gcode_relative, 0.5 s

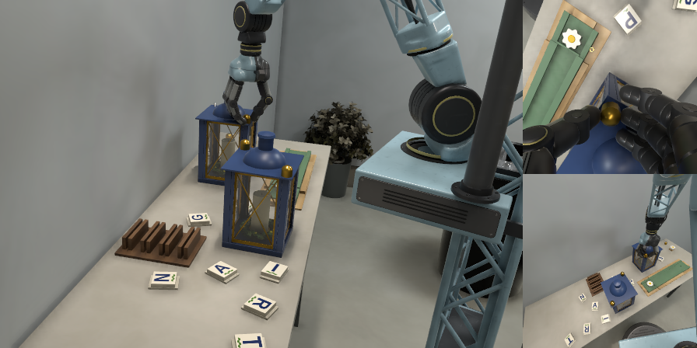R 609 -51 234, 0 0 -100, 67 74 0, 22, tips 0 -23 176, 30 19 178, 0 23 178, -30 20 178. Camera -131 1209 651, 44 -81 -38, -87 -50 7

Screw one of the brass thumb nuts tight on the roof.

G91 G1 X0.0 Y0.0 Z0.0 A0.0 B0.0 C0.0 S32.1
M100 (thumb) 0.0 -11.2 1.2
M100 (index) 0.0 7.7 0.1
M100 (middle) 0.0 9.3 1.1
M100 (ring) 0.0 7.7 0.1
